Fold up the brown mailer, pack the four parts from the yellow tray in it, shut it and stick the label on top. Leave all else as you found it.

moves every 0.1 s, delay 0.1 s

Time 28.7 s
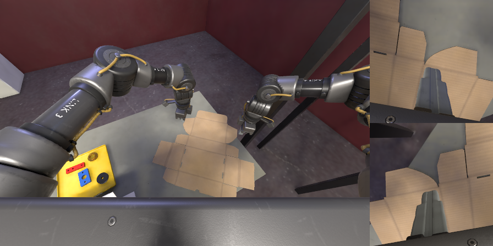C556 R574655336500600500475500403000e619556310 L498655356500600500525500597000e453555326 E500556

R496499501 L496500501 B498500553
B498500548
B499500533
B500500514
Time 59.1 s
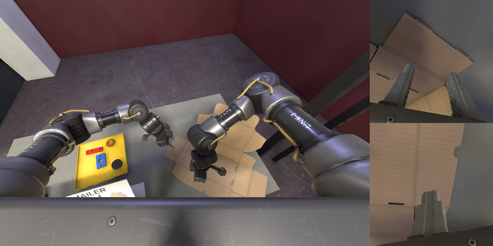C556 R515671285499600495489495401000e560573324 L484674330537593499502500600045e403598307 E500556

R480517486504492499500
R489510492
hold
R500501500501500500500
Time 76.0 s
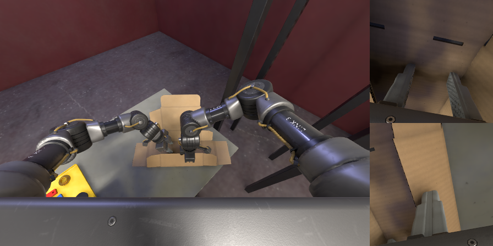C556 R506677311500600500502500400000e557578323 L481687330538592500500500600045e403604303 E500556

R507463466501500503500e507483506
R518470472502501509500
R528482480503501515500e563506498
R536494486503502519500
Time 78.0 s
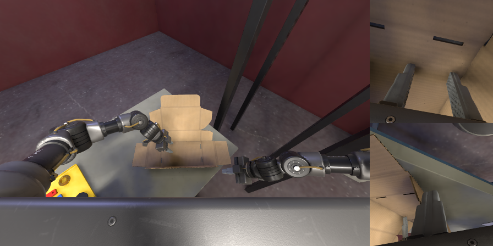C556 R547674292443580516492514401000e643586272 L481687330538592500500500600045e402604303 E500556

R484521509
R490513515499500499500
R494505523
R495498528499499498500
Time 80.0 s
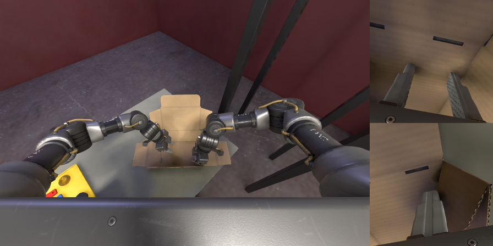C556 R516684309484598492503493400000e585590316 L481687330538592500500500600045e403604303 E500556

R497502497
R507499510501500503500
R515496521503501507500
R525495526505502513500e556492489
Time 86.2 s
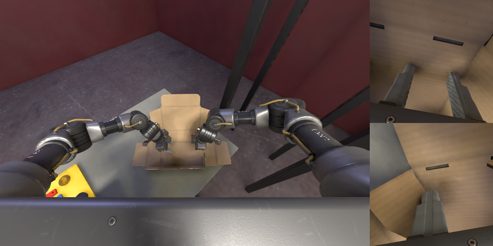C556 R517682335482595524498524403000e587590316 L481687330538592500500500600045e403604303 E500556

R517497496496499513500
R517498500495499513500
R518499506493498513500
R518500509493497513500
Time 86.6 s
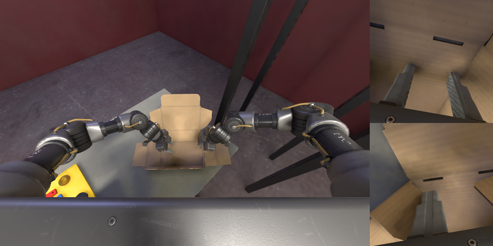C556 R524680332466592519495519402000e604589310 L481687330538592500500500600045e403604303 E500556

R518496511493496513500
R515479510495495509500
R512462510497493504500
R511464506500488499500
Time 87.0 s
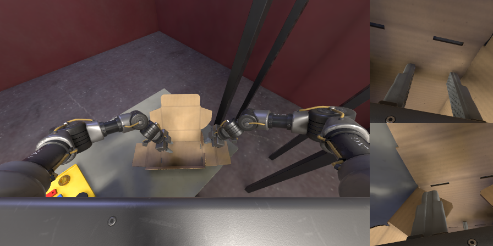C556 R531677335452587510498510401000e614587306 L481687330538592500500500600045e402604303 E500556

R512479500502483496500
R513494496504480494500e500481508
R514499496504480494500
R514503495504480494500
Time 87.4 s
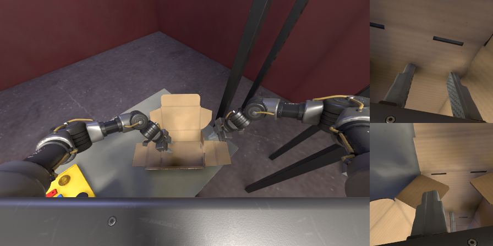C556 R536666336453588503518512402000e617577308 L481687330538592500500500600045e403604303 E500556

R514504495504480493500
R513504495504479493500
R514505494504480493500
R514506495504480494500
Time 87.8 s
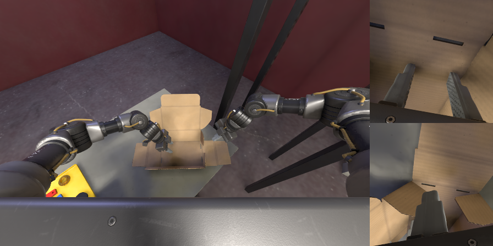C556 R541667333461592497544515412000e615573311 L481687330538592500500500600045e402604303 E500556

R514506494504480494500
R514506495504480494500
R514506495505480493500
R514506495505480493500e494491506
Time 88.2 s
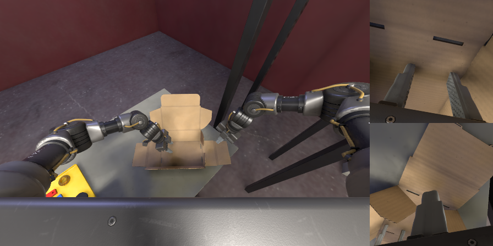C556 R546669330470595493567516428000e614570312 L481687330538592500500500600045e402604303 E500556

R514505496504479493500
R514505496504479494500
R514506496504480494500
R514506496505480494500
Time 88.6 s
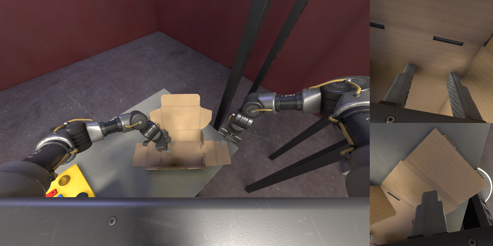C556 R552671327481598493586513450000e612567314 L481687330538592500500500600045e403604303 E500556

R515506496505480493500
R515507495504480493500
R516508496504480493500
R518510497504480494500
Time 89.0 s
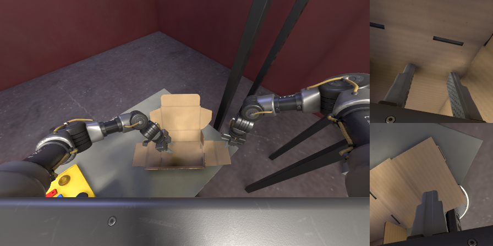C556 R557673325491599495597508475000e610566315 L481687330538592500500500600045e402604303 E500556

R520513497504481494500
R522519498503486496500e509512492
R522523500502492497500e511517489
R516518501
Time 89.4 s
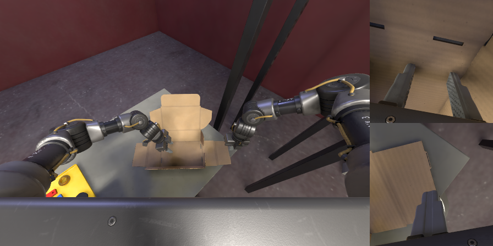C556 R565677323499600499600501500000e611568315 L481687330538592500500500600045e403604303 E500556

hold
hold
hold
hold
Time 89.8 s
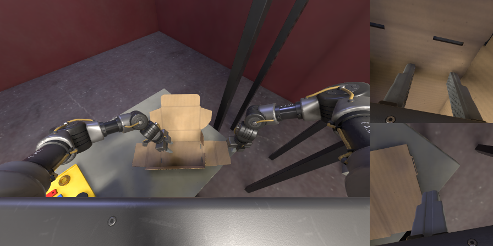C556 R569682323500600500600500502000e613571312 L481688330538592500500500600045e402604303 E500556

hold
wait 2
R498509502
R498517502
R498519501
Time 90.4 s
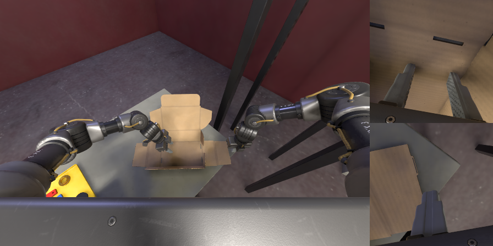C556 R569682323500600500600500502000e613572312 L481688330538592500500500600045e403604303 E500556

R500514501
R500510501
R500508502
R497505502
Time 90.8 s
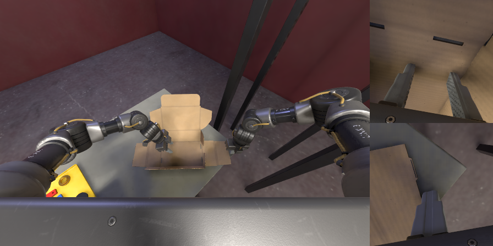C556 R568688323500600500600500502000e611576312 L481688330538592500500500600045e403604303 E500556

R494503502
R492502501
R491501501
R492497501
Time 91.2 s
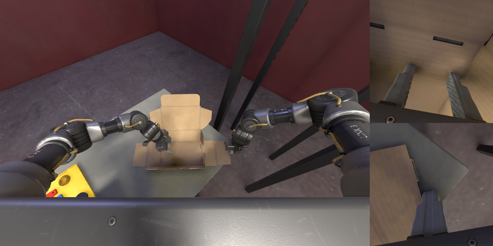C556 R567689323501600500600499502000e610577313 L481688330538592500500500600045e402604303 E500556

R494491501
R492486501499500503500
R491484502500500506500
R488483502501500508500
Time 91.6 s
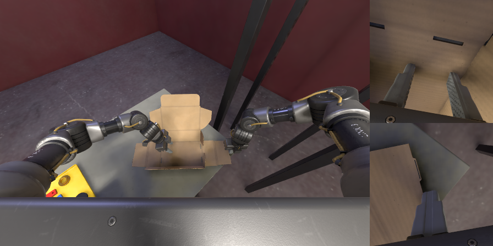C556 R566686323501600500600499502000e610575313 L480688330538593500500500600045e402604303 E500556

R488484502503500508500
R489489502503500506500
hold
hold
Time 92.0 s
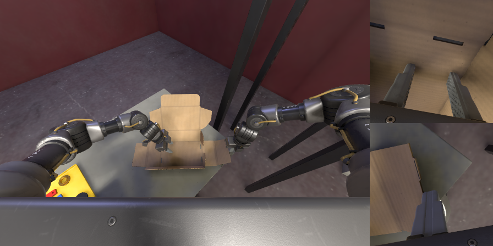C556 R564680323493600503600507502000e615572311 L480688330538593500500500600045e402604303 E500556

hold
R490495502501500505500
R486490501503500508500
R483488501505500509500
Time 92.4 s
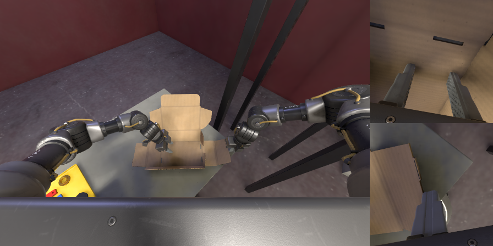C556 R564680323492600504600508502000e616572310 L481688330538592500500500600045e402604303 E500556

R481490501505500508500
R480494501505501507500
R479498501505501506500e501504498
R478503501505501504500
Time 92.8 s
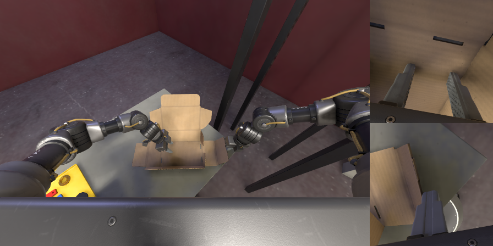C556 R559675323483598511598517502000e621571307 L481688330538592500500500600045e402604303 E500556

R478504501505501502500
R480501501504501501500
R485497502504501501500
R491497502
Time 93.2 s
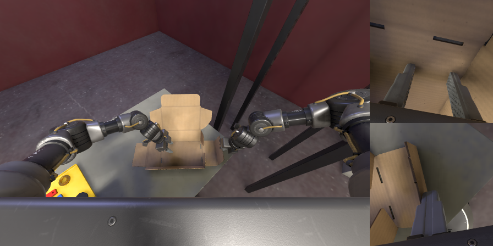C556 R551675323480596518598520502000e618574308 L481688330538592500500500600045e402604303 E500556

R498500502
R511506502496499500500
R523509502493498500500
R530508502492498500500
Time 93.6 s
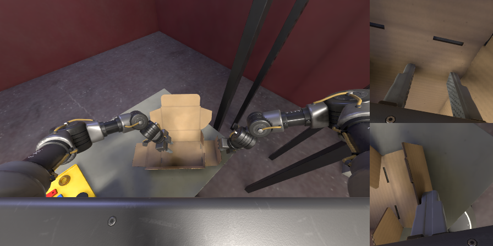C556 R550675323479596519598521502000e618574308 L481688330538592500500500600045e403604303 E500556

R529503503494499500500
R521491503
R512481502
R505483501499500500500
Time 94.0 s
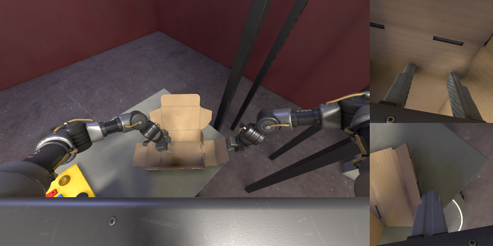C556 R561675323479597511598521502000e624571304 L481688330538592500500500600045e402604303 E500556

R502492502
hold
R500501503
hold
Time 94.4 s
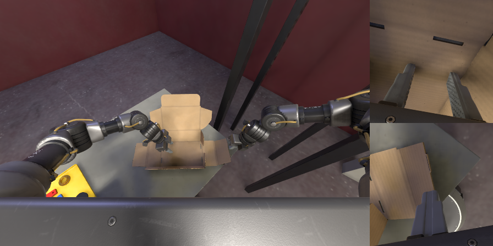C556 R562671323479597510598521502000e627568304 L481688330538592500500500600045e403604303 E500556

R498500501499504500540e497496504
R496499501496511500540e495496506
R493497502495517501540
R492497502494519502540
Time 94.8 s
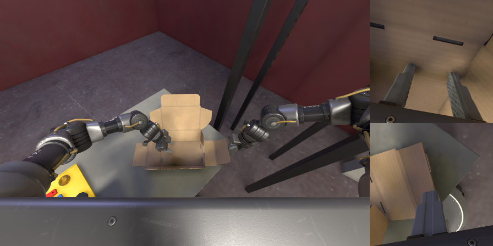C556 R562670323479597510598521496000e626567305 L481687330538592500500500600045e402604303 E500556

R492497502494519502540
R492497501493520501540
R492497502494520501540
R492497502494519501540
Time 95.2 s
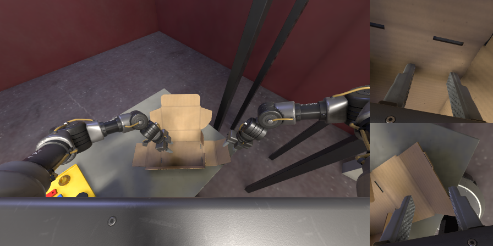C556 R559669323479598508593522469055e624567306 L481687330538592500500500600045e402604303 E500556

R492497502494519502540
R492496502494519502500
R492497501494519501500
R491498501494519501500
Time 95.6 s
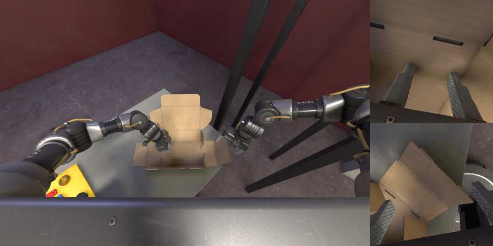C556 R556667323479598506581521445110e622568307 L481687330538592500500500600045e403604303 E500556

R491499501494520501500
R490499502494520502500e495500504
R489500502494519502500
R488501502494519502500
